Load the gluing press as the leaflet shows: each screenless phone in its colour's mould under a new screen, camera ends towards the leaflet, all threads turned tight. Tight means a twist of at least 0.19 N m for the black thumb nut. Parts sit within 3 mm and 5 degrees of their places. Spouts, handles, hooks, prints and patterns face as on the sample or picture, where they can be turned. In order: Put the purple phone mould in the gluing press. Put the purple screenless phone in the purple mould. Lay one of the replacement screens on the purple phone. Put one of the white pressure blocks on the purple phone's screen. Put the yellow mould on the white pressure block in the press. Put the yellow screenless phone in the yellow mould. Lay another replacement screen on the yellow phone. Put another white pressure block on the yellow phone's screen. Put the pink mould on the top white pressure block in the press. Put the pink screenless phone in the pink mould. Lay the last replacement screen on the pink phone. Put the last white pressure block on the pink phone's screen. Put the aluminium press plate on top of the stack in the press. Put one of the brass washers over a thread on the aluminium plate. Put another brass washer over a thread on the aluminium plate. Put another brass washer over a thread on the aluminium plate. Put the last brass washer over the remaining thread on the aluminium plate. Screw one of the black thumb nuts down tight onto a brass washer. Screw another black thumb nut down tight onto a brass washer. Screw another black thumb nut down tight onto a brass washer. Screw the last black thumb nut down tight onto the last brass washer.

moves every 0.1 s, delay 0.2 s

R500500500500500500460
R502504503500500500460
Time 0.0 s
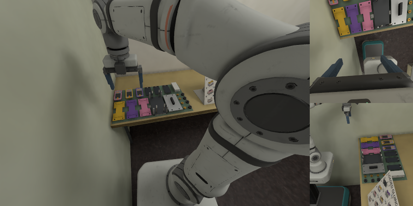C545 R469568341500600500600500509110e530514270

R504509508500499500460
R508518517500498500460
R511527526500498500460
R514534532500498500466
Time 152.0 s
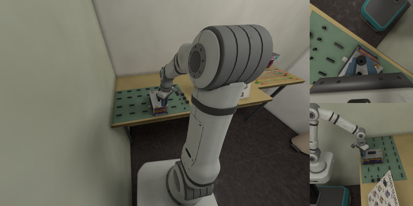C545 R516628373500600500416500445026e528518295

R501499500500515500506
hold
hold
hold
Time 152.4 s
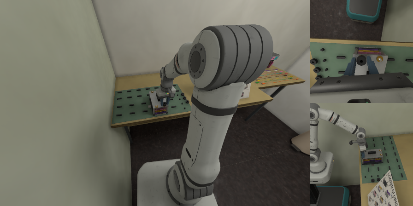C545 R516628373500600500405500470036e527518296

hold
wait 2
R500500500500477500500
R500500500500454500500
R500500500500441500500
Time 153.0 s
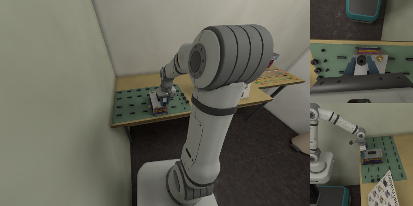C545 R516628373500600500405500468032e528518296

R500500500500440500500
R500500500500440500500
R500500500500440500500
R500500500500440500500
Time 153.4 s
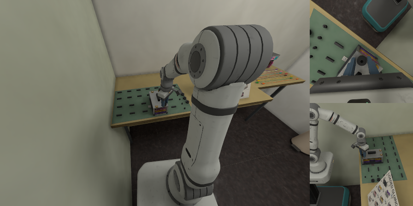C545 R516628373500600500457500410032e527518296

R500500499500440500500
R500500499500440500500
R500499500500440500500
R500499500500441500500
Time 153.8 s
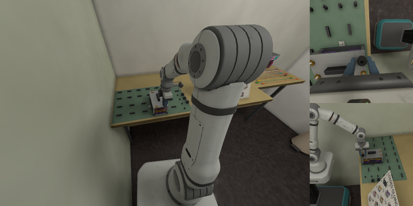C545 R516628373500600500538500408032e527518295

R500500500500441500500
R500500500500440500500
R500500500500440500500
R500500500500440500500
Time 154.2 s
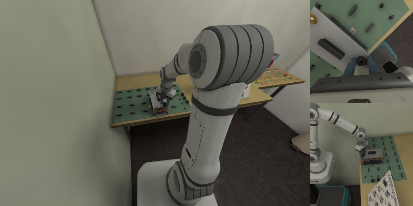C545 R516628373500600500594500466032e528518295

R500500500500440500500
R500500500500440500500
R500500500500440500500
R500500500500440500500
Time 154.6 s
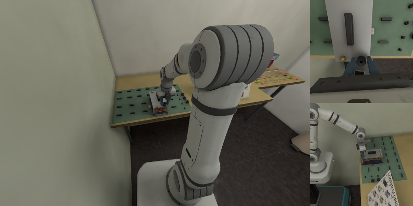C545 R516628373500600500588500547032e528518296

R500499500500441500500
R500499500500441500500
R500500500500440500500
R500500500500440500500
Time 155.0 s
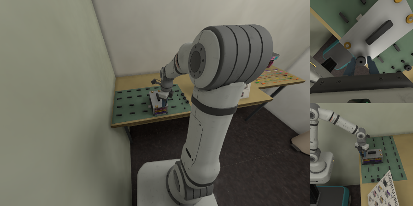C545 R516628373500600500525500597032e528518296

R500500500501440500500
R500500500501440500500
R500500499500440500500
R500500500500440500500
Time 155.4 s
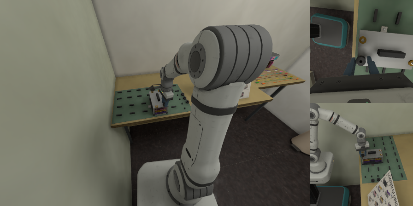C545 R516628373500600500445500583032e528518295

R500500500500443500500
R500499500500456500500
R500499500500472500500
R500500500500486500500
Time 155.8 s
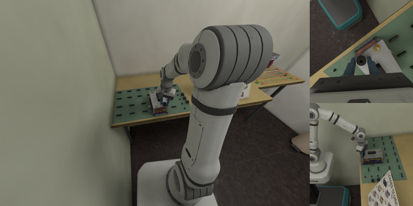C545 R516628373500600500402500518032e527518296

hold
hold
R500500500500501500482
hold
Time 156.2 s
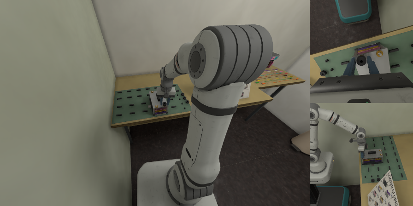C545 R516628373500600500400500500032e527518296

hold
hold
hold
hold
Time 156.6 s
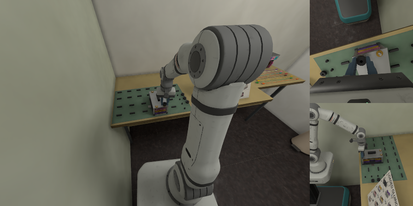C545 R516628373500600500400500500025e527518296

R500500500500523500500
R500500500500546500500
R500500500500559500500
R500500500500559500500
R500500500500560500500
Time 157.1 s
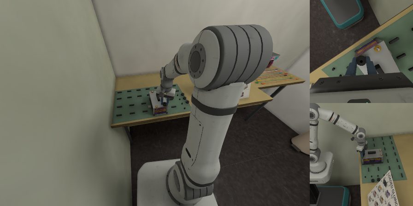C545 R516628373500600500413500549025e527518296

R500500500500560500500
R500500500500560500500
R500500500500560500500
R500500501500560500500
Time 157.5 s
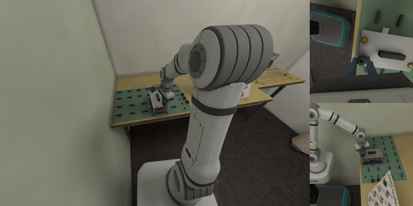C545 R516628373500600500478500597025e528518296

R499500501500560500500
R500500501500559500500
R500500501500559500500
R500500501500560500500
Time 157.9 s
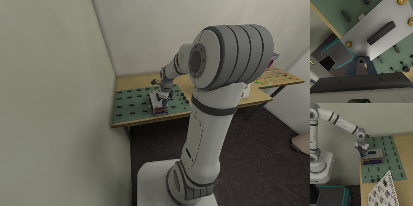C545 R516628373500600500557500582025e527518296

R500500501500560500500
R500500502500560500500
R500500502500560500500
R500499502500560500500
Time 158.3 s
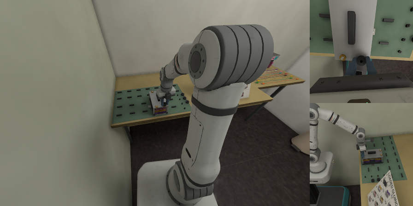C545 R516628373500600500599500513025e528518296

R500499502500560500500
R501499502500560500500
R501499502500560500500
R501499501500560500500
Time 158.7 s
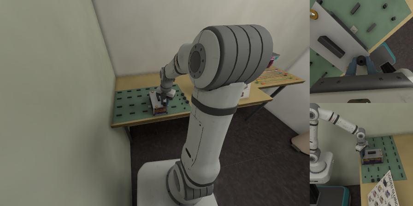C545 R516628373500600500576500435025e528518296

R501499501500560500500
R501499501500560500500
R501499501500560500500
R501499501500559500500
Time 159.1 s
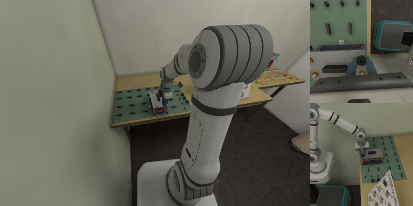C545 R516628373500600500503500400025e528518296

R501499501500559500500
R501499501500560500500
R501499500500558500500
R501499500500544500500
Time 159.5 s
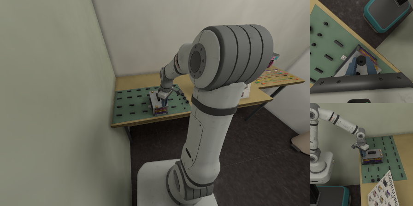C545 R516628373500600500421500438025e528518296

R501499500500528500510
R501499500500513501507
hold
hold
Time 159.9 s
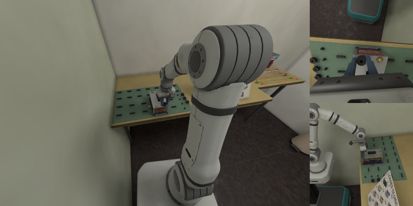C545 R516628373500600500405500469035e528518295

hold
hold
R500500500500477500500
R500500500500454499500
R500500500500441499500
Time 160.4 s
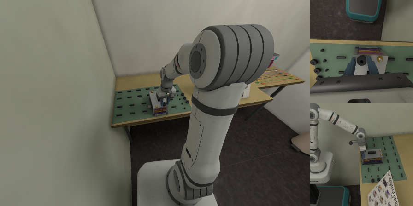C545 R516628373500600500408500460032e528518295

R499500500500440500500
R500500500500440500500
R500500500500441500500
R500500500500441500500
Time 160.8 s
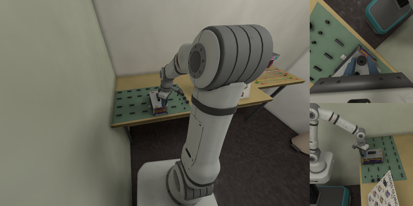C545 R516628373500600500477500403032e527518296

R500500500500440500500
R500500500500440500500
R500500500500440500500
R500500500500440500500
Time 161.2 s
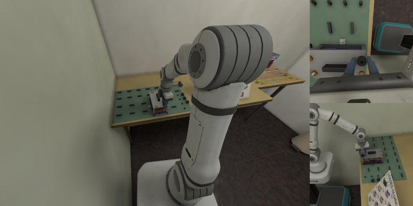C545 R516628373500600500548500412032e527518296

R500500500500440500500
R500499499500440500500
R500499499500440500500
R500500500500440500500
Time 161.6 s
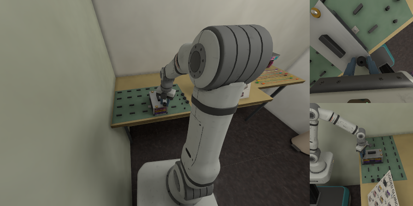C545 R516628373500600500597500477032e528518296

R500500500500441500500
R500500500500441500500
R500499500500440500500
R500500500501440500500
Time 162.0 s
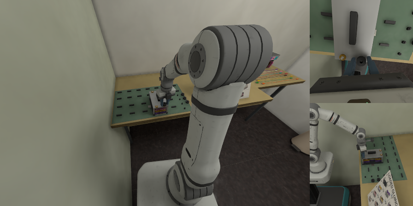C545 R516628373500600500577500564032e528518296

R500500500501440500500
R500500500500440500500
R500500500500440499500
R500500500500440500500
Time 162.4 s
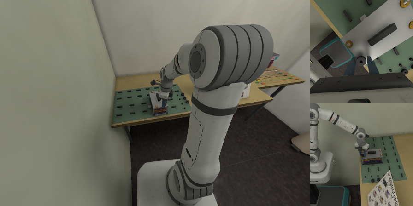C545 R516628373500600500514500599032e528518296

R500499500500440500500
R501499500500441500500
R500500500501441500500
R500500500500440500500
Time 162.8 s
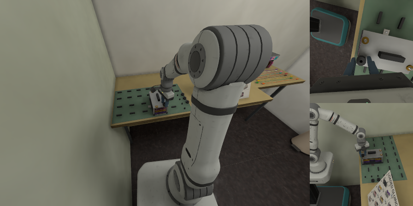C545 R516628373500600500436501577032e527518296

R500500500500443500500
R500500500500456500500
R500500500500473500500
R500499500500488500500
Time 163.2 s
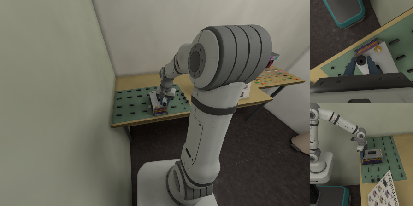C545 R516628373500600500401500512032e527518296

R500500500500496500500
hold
R500500500500500500483
R500500500
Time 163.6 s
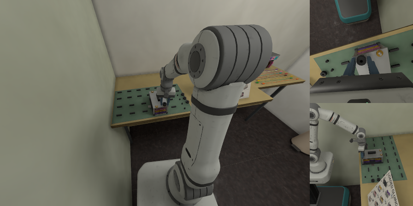C545 R516628373501600500400501501032e527518296

hold
hold
hold
hold
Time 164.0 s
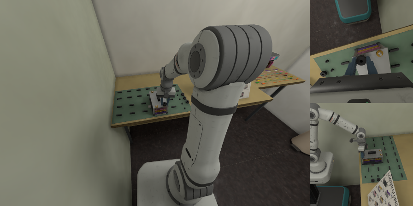C545 R516628373500600500400500501027e527518296

R500500500500523500500
R500500500500546500500
R500500500500559500500
R500500500500560500500
R500500500500560500500
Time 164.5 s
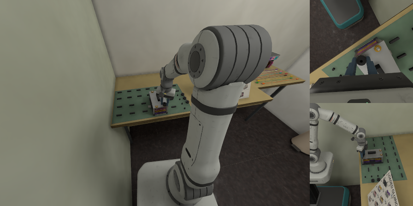C545 R516628373500600500419500558027e527518296

R499500500500560500500
R499500500500560500500
R499500500500560500500
R499500501500561500500
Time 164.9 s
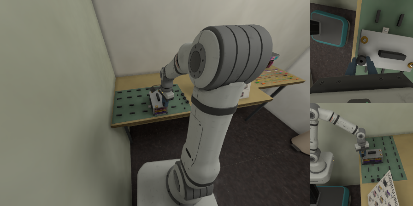C545 R516628373500600500477500597027e527518296

R500500501500561500500
R500500501500561500500
R500500501500562500500
R499500501500562500500
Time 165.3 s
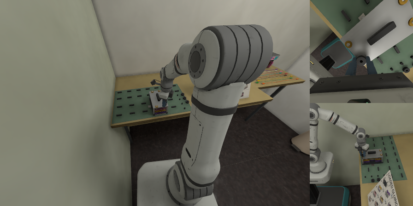C545 R516628373500600500556500583027e527518296

R500500501500562500500
R500500501500562500500
R500500501500561500500
R500500501500562500500
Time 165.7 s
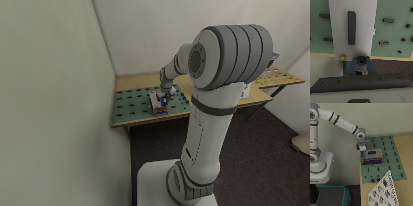C545 R516628373500600500599500514027e527518296

R500500501500562500500
R500500500500561500500
R500500499500561500500
R499500500500562500500
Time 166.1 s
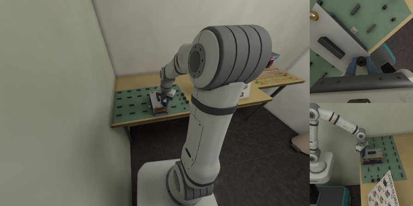C545 R516628373500600500570500429028e527518296

R499500500500562500500
R499500500500562500500
R500500501500562500500
R500500501500562500500
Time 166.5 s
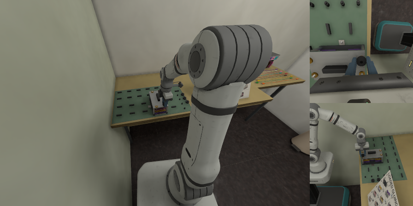C545 R516628373500600500504500400028e527518296

R500500501500560500500
R500500501500554500500
R500500501500545500500
R500500501500527500500
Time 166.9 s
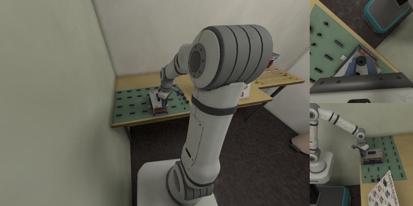C545 R516628373500600500431500427028e528518296

R500500501500512500500
hold
R501500500500501500500
hold
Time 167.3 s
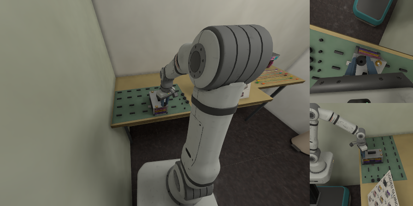C545 R516628373500600500416500446026e528518296

R501500500500500500510
R501500500500500500508
hold
hold
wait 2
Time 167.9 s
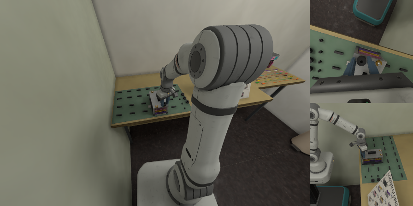C545 R516629373500600500416500446034e528518296

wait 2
R500499500500477500500
R500499500500456500500
R500500500500453500500
R500500500500464500500
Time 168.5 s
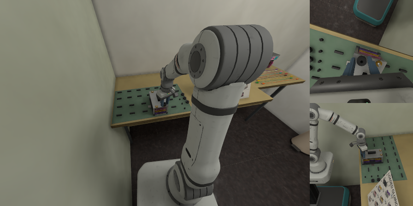C545 R516628373500600500428500430034e528518296

R500500500500480500500
R500500500500492500500
hold
R500500500500500500480
